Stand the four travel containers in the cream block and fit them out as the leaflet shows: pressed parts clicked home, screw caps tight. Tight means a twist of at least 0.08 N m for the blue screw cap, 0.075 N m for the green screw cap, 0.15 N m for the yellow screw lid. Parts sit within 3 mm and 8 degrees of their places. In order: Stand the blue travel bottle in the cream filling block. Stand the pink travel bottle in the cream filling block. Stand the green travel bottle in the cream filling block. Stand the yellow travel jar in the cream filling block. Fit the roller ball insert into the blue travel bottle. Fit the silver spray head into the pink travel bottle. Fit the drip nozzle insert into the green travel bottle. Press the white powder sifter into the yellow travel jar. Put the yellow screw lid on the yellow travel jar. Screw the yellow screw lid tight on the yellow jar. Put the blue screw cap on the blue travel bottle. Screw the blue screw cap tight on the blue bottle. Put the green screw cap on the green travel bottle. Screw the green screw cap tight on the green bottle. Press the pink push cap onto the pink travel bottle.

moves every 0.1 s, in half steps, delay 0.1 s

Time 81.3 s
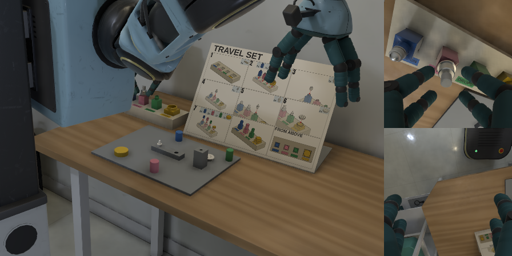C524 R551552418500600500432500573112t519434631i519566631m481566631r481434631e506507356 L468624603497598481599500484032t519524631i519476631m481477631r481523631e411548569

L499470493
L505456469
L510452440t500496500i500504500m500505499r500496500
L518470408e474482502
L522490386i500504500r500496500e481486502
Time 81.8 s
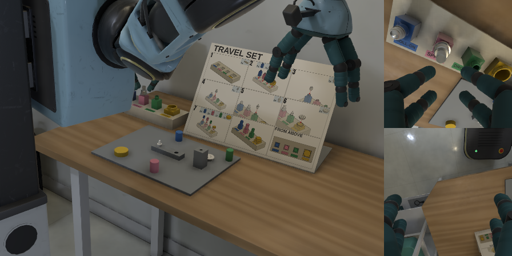C524 R551552418500600500432500573112t519434631i519566631m481566631r481434631e506507356 L470617597497598481599500484028t519522631i519478631m481478631r481522631e407546570

L527508372t500500501i500501500m500501500r500499500
L526516370t500496499i500507498m500507498r500493498
L526516370t500498500i500502500m500501500r500498500
L526518370t500494498i500508498m500508498r500492498
L527518368t500501501i500498501m500498501r500502501
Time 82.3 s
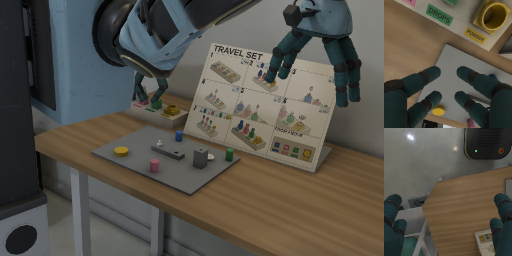C524 R551552418500600500432500573112t519434631i519566631m481566631r481434631e506506356 L476619571497598482599500484019t519518630i519483630m481484630r481517630e404544570

L527518368t500495499i500507498m500507498r500493498
L527518368t500502501i500497501m500496501r500503501
L525518371m500497501
L523516384
L519512402i500497501
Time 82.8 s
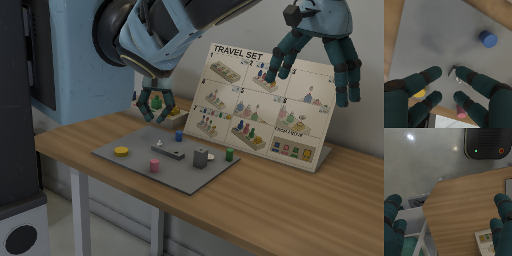C524 R551552418500600500432500573112t519434631i519566631m481566631r481434631e506506356 L484623540497598481599500484018t519518631i519483630m481483630r481517630e414549569

L512508428e537506494
L507506452
L504502475
hold
hold
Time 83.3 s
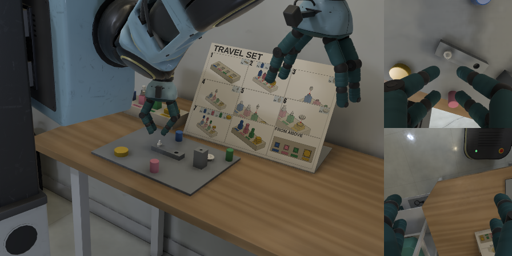C524 R551552418500600500432500573112t519434631i519566631m481566631r481434631e506506356 L486625530497598481599500484020t519518631i519482631m481483631r481517631e419550568

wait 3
L497500501
L498502504
hold
L497500501
hold
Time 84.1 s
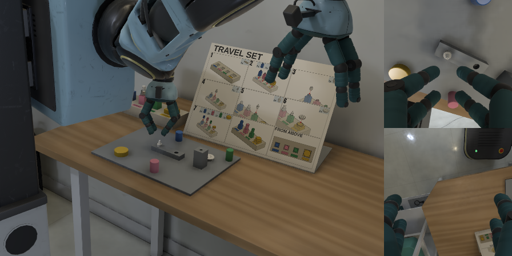C524 R551552418500600500432500573112t519434631i519566631m481566631r481434631e506506356 L486625530497598481599500484020t519518631i519482631m481483631r481517631e419550568

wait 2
L498508499
L497518501
L497528501
L497532501
L498532499
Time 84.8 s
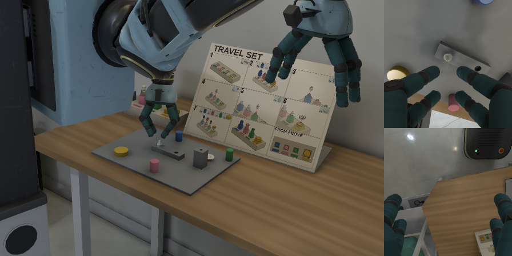C524 R551552418500600500432500573112t519434631i519566631m481566631r481434631e506506356 L486628530497598481599500484020t519518631i519482631m481483631r481517631e420551568

L498530499
L498524499
L498518499
hold
hold
